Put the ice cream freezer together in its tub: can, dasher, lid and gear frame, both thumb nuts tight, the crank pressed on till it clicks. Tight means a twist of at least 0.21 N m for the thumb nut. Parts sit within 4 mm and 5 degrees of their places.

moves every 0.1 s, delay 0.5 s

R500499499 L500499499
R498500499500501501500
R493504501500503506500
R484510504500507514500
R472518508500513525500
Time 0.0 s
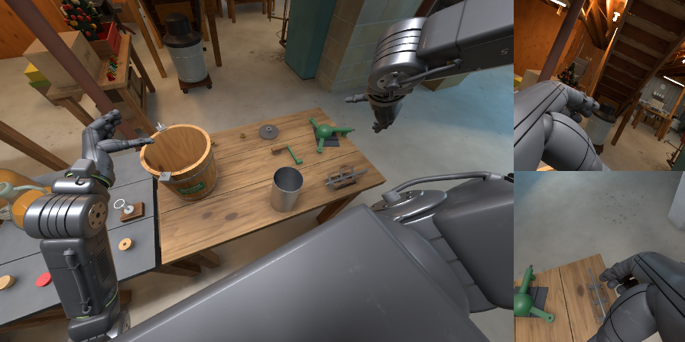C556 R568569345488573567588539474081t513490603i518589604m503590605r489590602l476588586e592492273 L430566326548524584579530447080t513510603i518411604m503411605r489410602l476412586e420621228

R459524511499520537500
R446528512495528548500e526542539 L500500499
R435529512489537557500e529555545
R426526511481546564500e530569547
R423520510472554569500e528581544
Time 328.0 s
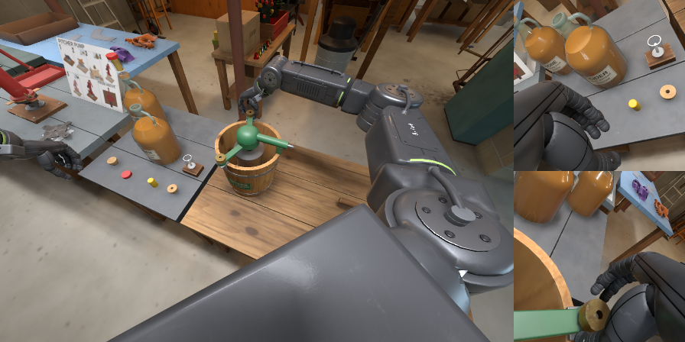C556 R493607391500600500423500563040t513513604i520565605m506565605r492534556l482533550e572561333 L376596317503597477500477403022t513479605i518444606m504443606r489443603l477441592e375539230

Rm500495500
Rt500504500i500496500m500495500
Rt500504500i500496500m500495500
Rm500498500
Rt500501500i500496500m500500499
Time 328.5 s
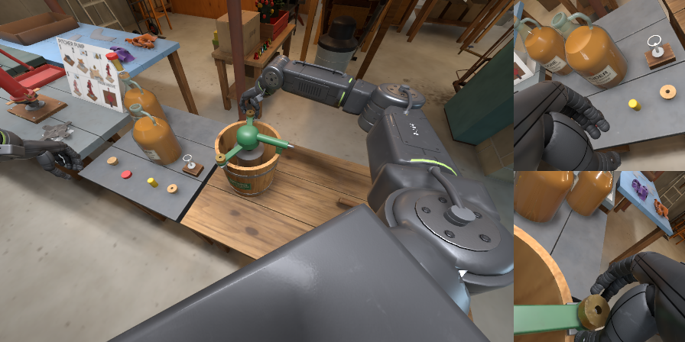C556 R493607391500600500423500563035t513515604i520563605m505563605r492534556l482533550e573561332 L376596317503597477500477403022t513479605i518444606m504443606r489443603l477441592e375539230

Rt500506499i499498500m500496499
Rt502522494i498491498m500488496r500500498l500500499
Rt503529489i498487496m499485494l500500498
Rt503527490r500500497l501500498
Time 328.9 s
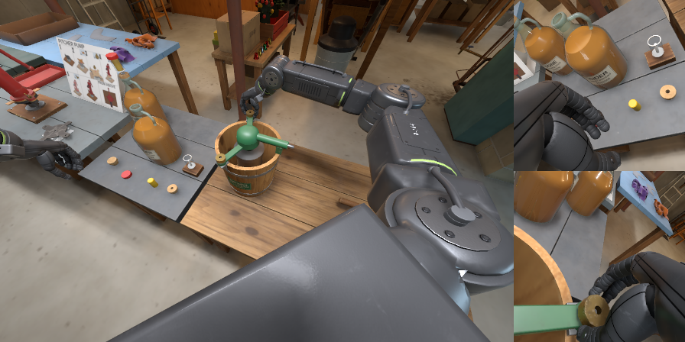C556 R493607391500600500423500563028t513519604i521558605m505559605r492534556l482533550e573561332 L376596317503597477500477403022t513479605i518444606m504443606r489443603l477441592e375539230

Rt502527490i498486496m499484494l501500498
Rt503529489i498485496m500483494r500500498l501500498
Rt503532486i498484495m500482493r500500498l500500498
Rt504536483i498482494m500480491r500500498l500500498
Rt503530488i498486495m500484493r500500498l500500498
Rt502527490i498487496m499485494r500500498
Rr500501498l500501498
Rt502528489
R501499499501501500500
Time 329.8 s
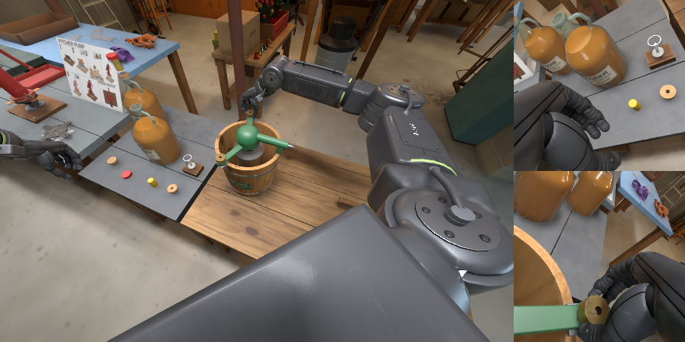C556 R493607391500600500423500563023t513521604i520557605m506557605r492533551l482533545e573561333 L376596317503597477500477403022t513479605i518444606m504443606r489443603l477441592e375539230

R501499499501504500500
R501499499501508500500r500501499l500501500
R501499500500510500500
R501499500500511500500
R501499500500511500500t504531487i498485495m500483493r499501499
R501499500500510500500t505534484i497483494m500481491
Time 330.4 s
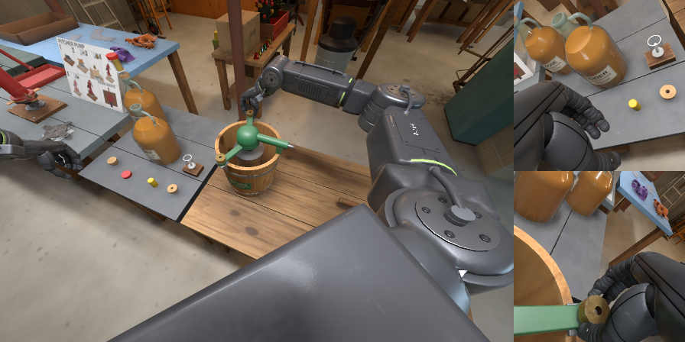C556 R493607391500600500423500564023t513521604i520557605m505557605r492534548l482534543e573561332 L376596317503597477500477403022t513479605i518444606m504443606r489443603l477441592e375539230

R501499500500510501500t506537481i497482493m500479490
R501499500500510500500
R501499499500511500500
R501499499500511500500t508537481
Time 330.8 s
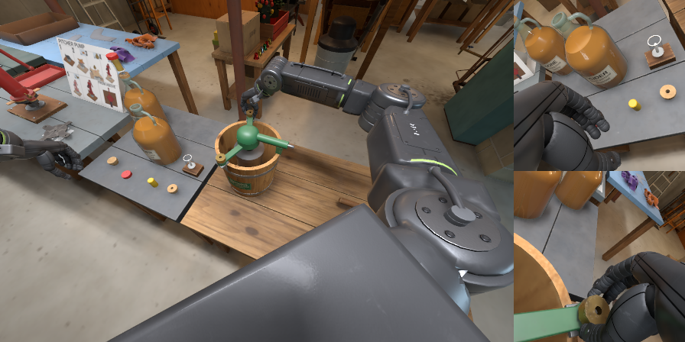C556 R493607391500600500431500572023t511521604i521556605m504557605r492535547l482535543e573561333 L376596317503597477500477403022t513479605i518444606m504443606r489443603l477441592e375539230

R501499499500511500500
R501499499500511500500
R501499500500511500500t511537482
R501499500500510500500
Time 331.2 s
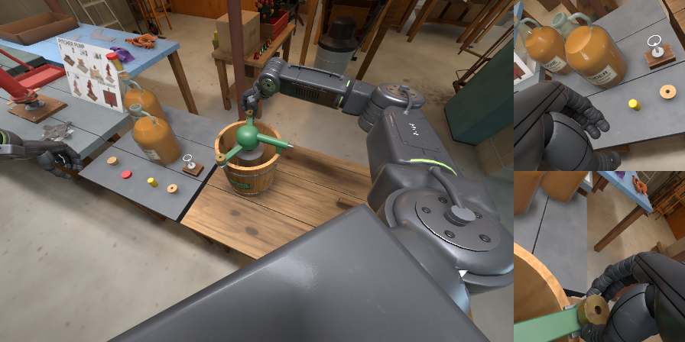C556 R493607391500600500439500580022t510522604i522556605m507558605r491536547l482535543e572561333 L376596317503597477500477403022t513479605i518444606m504443606r489443603l477441592e375539230

R501499500500508500500t513537481i495483493
R501499500500506500500
R502499500500504500500t515537481
R502499500500504500500
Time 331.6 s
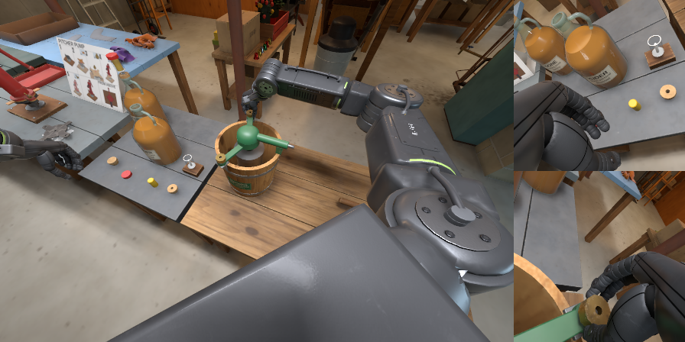C556 R493607391500600500449500586022t508522604i523555605m508558605r491536547l482535543e572561333 L376596317503597477500477403022t513479605i518444606m504443606r489443603l477441592e375539230

R502499500500504500500t516538480m496478489
R502499500500504500500
R501499500500499500500t517538480i495483493
R501499500t517538480i495482493m503482492
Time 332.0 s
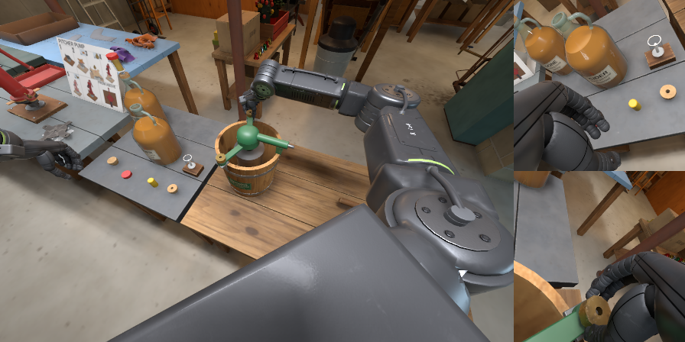C556 R493607391500600500455500589022t507522604i522555604m508558605r491536547l482535543e571562333 L376596317503597477500477403022t513479605i518444606m504443606r489443603l477441592e375539230

hold
hold
Ri494480492
Rt510526490i496486495m501488495
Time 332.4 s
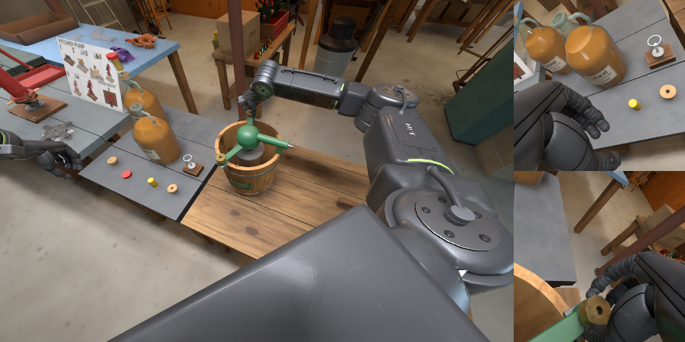C556 R493607391500600500457500590020t508522604i522555604m500555604r491536547l482535543e571562333 L376596317503597477500477403022t513479605i518444606m504443606r489443603l477441592e375539230

Rt503507499i499497499m500497499
Rt500499500i501500500m500501500
Ri501500500m499502500
Rt500499500i500501500m500502500
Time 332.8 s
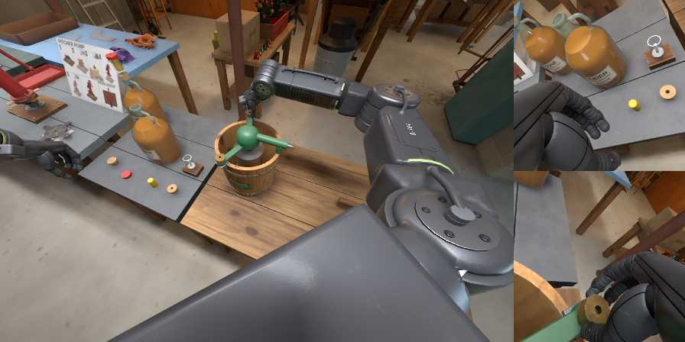C556 R493607391500600500455500589022t511522604i522556605m503556605r491536547l482535543e571562333 L376596317503597477500477403022t513479605i518444606m504443606r489443603l477441592e375539230

Rt501499500i500502500m500502500
Rt501494500i499507500m500506500r500500501l500500501
Rt502492500i499508500m501507500r500497503l500499503
Rt502495500i498505500m502505500r500498505l500499502
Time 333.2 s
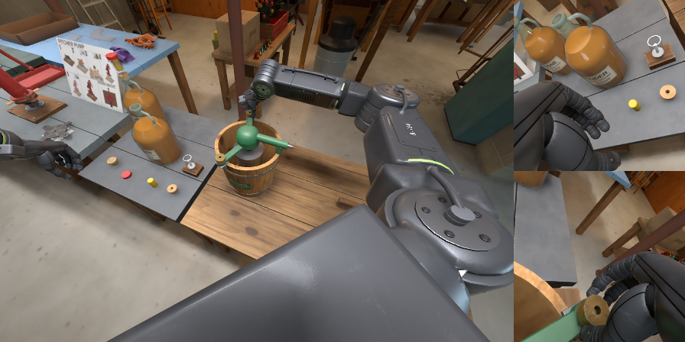C556 R493607391500600500456500590026t510519604i523558605m503557605r491536547l482535543e571562333 L376596317503597477500477403022t513479605i518444606m504443606r489443603l477441592e375539230

Rr500499503l501499504
Rt501501500r500500502l500500503
Ri499500500r500500502
hold
